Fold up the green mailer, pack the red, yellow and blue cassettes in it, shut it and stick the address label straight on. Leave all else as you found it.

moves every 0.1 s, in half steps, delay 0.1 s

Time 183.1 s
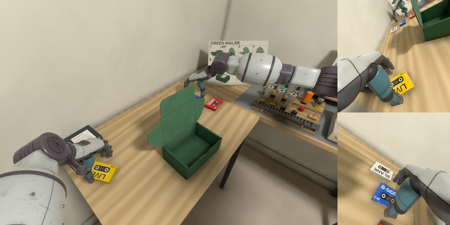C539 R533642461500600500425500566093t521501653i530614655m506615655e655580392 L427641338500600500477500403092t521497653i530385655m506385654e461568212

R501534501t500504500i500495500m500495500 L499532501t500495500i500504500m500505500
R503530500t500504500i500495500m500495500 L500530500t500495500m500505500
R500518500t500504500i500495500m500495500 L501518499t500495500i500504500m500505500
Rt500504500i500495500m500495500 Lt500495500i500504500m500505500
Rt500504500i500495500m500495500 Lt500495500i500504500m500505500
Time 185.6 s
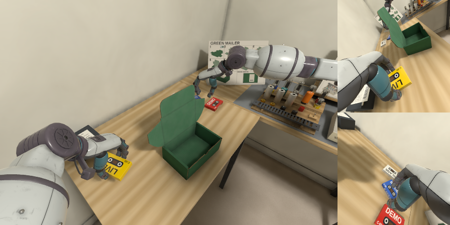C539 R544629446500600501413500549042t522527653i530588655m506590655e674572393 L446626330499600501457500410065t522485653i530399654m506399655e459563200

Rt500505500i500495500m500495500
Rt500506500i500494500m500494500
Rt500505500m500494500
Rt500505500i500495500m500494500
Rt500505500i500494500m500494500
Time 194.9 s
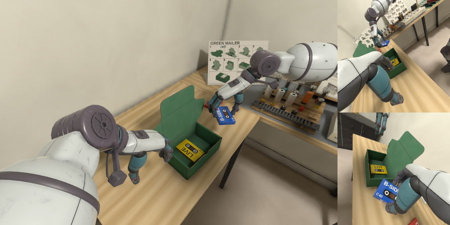C539 R555620392500600501401500486065t522513653i530598655m505598655e693561389 L480610318500600500428500431090t522498653i530387655m506387654e459558192

R433504446500462500500e418544514
R434502444500462500500e414538512
R435502446500462500500e412538511
R434506444499462499500e408540506
R433506446497464500500e405536504
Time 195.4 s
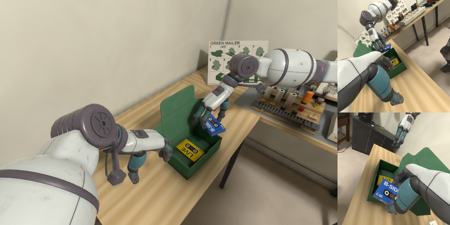C539 R538621378500600501412500453065t522513653i530598655m505598655e672573393 L480610318500600500428500431090t522498653i530387655m506387654e459557192

R433506446499466501500
R438514449500472500500
R452516460500484500500
R468516476500494500500
R486512489
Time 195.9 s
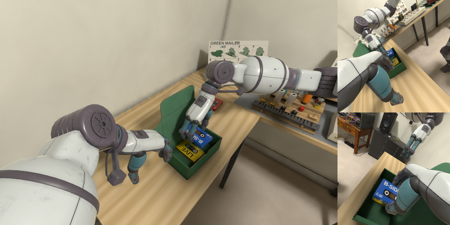C539 R521624365500600500428500431065t522513653i530598655m505598655e649581392 L480610318500600500428500431090t522498653i530387655m506387654e459558192

R496504496
hold
hold
R491520503500496500500
R487542504500494500500
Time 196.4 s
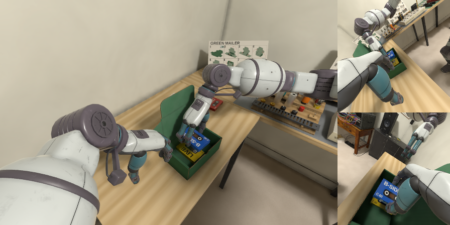C539 R519626363500600500428500431065t522513653i530598655m505598655e647583392 L480610318500600500428500431090t522498653i530387655m506387654e459558192

R489560503
R494562503
R500552500
R503538500
R500524500501500501500
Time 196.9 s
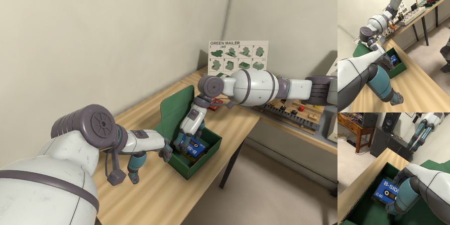C539 R517639364500600499430500429065t522513653i530598655m505598655e645588389 L480610318500600500428500431090t522498653i530387655m506387654e459558192

R500520500
hold
hold
hold
R500502500t500512499i500493499m501495499
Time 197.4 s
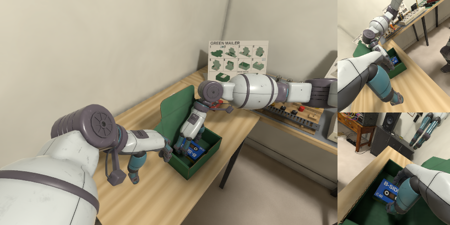C539 R518644364500600500430500429065t522513653i530598655m505598655e646590388 L480610318500600500428500431090t522498653i530387655m506387654e459558192

Rt500504500i500498500m500498500
Rt500499500i500501500m500501500
hold
Ri500501500m500501500
Rt500499500i500501500m500501500
Rt500497500i500503500m500503500
Rt500493500i500509500m500509500
Rt500491500i500511500m500512500
Ri500510500m500510500
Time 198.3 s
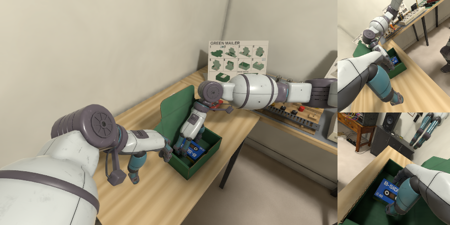C539 R518644364500600500430500429078t522506653i530605655m505605655e646590388 L480610318500600500428500431090t522498653i530387655m506387654e459558192

Rt500497500
Rt500501500
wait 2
R500494500
R500470500e499482510
R501442499
